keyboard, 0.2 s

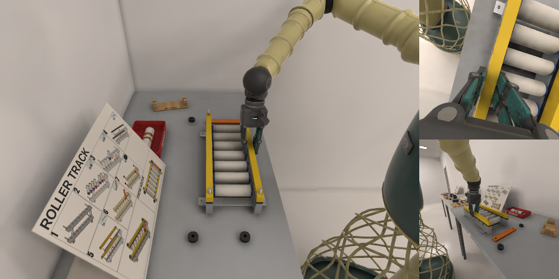R 152 588 685, 0 98 -21, -100 -1 -1, 24. Base. Camera 665, 1 63 77, 100 -2 0

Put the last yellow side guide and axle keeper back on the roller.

> z9
